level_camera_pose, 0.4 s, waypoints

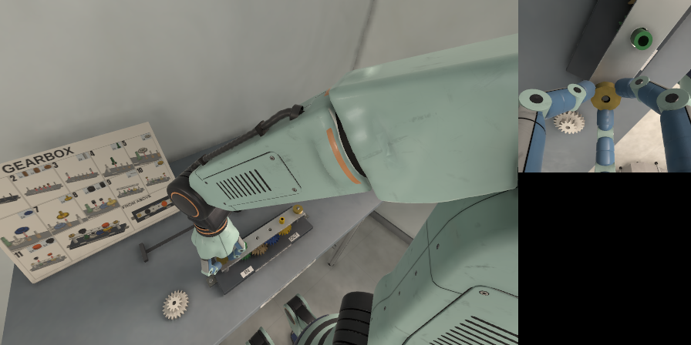R -91 479 202, -1 100 0, 59 0 -81, 23, tips 0 -19 146, 19 9 146, -15 10 146. Base. Camera 569, 0 69 72, 100 0 0
R477620301499600500559500419023t500500500i500500500m500500500 B500500500

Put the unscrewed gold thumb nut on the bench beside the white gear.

R478617300499600500558500419008t500510496i487494494m509495496
